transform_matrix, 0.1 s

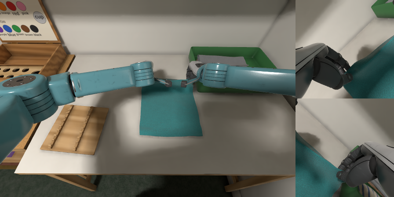R 630 -189 71, 25 0 -97, 97 -2 25, 0, tips 18 42 122, 21 58 125, 4 55 124. L 634 -2 70, 24 0 -97, -97 2 -24, 4, tips 16 -41 122, 23 -59 125, 5 -59 125. Base. Head 0 52. Camera 166 0 520, 62 0 -78, 0 -100 0
right matrix: 0.016 0.969 0.248 0.630 1.000 -0.016 -0.003 -0.189 0.001 0.248 -0.969 0.071; gripper: 0.000; thumb: 0.018 0.042 0.122; index: 0.021 0.058 0.125; middle: 0.004 0.055 0.124
left matrix: -0.021 -0.970 0.243 0.634 -1.000 0.021 -0.002 -0.002 -0.003 -0.243 -0.970 0.070; gripper: 0.004; thumb: 0.016 -0.041 0.122; index: 0.023 -0.059 0.125; middle: 0.005 -0.059 0.125
base: 0.000 0.000 0.000
head: 0.000 0.901

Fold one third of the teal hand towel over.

right matrix: 0.017 0.953 0.302 0.618 1.000 -0.017 -0.003 -0.189 0.002 0.302 -0.953 0.070; thumb: 0.018 0.062 0.113; index: 0.020 0.043 0.118; middle: 0.005 0.050 0.122
left matrix: -0.021 -0.953 0.303 0.622 -1.000 0.021 -0.002 -0.001 -0.005 -0.303 -0.953 0.068; gripper: 0.000; thumb: 0.018 -0.060 0.114; index: 0.020 -0.043 0.119; middle: 0.005 -0.051 0.122
